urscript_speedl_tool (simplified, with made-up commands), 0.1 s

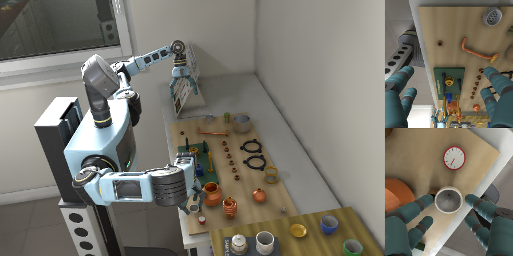R -88 1065 1008, -1 100 1, -78 0 -63, 44, tips 19 -30 131, 19 31 132, -19 33 131, -19 -33 131. L -111 889 1575, 5 94 -34, 99 0 14, 99, tips 19 58 131, 19 -58 132, -19 -58 131, -19 58 131. Base. Camera 1110, -4 57 82, 100 8 0

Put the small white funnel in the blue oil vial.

right: speedl(in_tool([0.000, 0.000, 0.000, 0.00, 0.00, 0.00]), a=5)
right: rq_move(174)
right: set_thumb([0.000, 0.000, 0.000])
right: set_index([0.000, -0.018, 0.000])
right: set_middle([0.000, 0.000, 0.000])
right: set_ring([0.000, 0.000, 0.000])
left: speedl(in_tool([0.000, 0.000, 0.000, 0.00, 0.00, 0.00]), a=5)
left: rq_move(28)
left: set_thumb([0.000, 0.000, 0.000])
left: set_index([0.000, 0.000, 0.000])
left: set_middle([0.000, 0.000, 0.000])
left: set_ring([0.000, 0.000, 0.000])
set_base([0.000, 0.000, 0.00])
